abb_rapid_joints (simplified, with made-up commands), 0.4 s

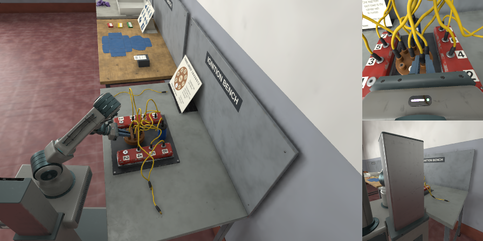R joints 60 52 46 138 -126 89 -23, 417 -296 134, 21 -86 -46, -97 -24 0, 13. Torso joints 563. Base. Camera -518 -511 1210, 70 -8 -71, -3 -100 9
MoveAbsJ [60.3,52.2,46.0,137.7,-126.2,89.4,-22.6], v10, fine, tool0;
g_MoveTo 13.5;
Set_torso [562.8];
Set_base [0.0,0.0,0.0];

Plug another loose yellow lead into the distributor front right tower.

MoveAbsJ [60.7,54.7,45.6,136.6,-127.3,88.9,-23.2], v40, fine, tool0;
g_MoveTo 0.0;
Set_base [0.0,-0.1,0.0];
